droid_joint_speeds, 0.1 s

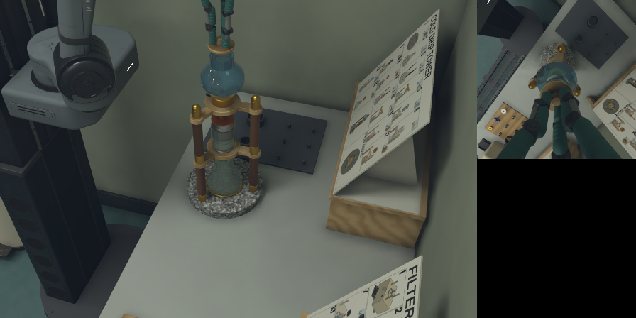R joints 40 -75 1 91 -33 106 9, 405 60 1223, -1 0 -100, 13 99 0, 17. Torso joints 831. Camera 726 -842 1852, -21 67 -72, 95 30 0

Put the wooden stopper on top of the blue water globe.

[0.03, -0.03, 0.00, 0.11, 0.07, -0.15, 0.07, 0.91, 0.000]
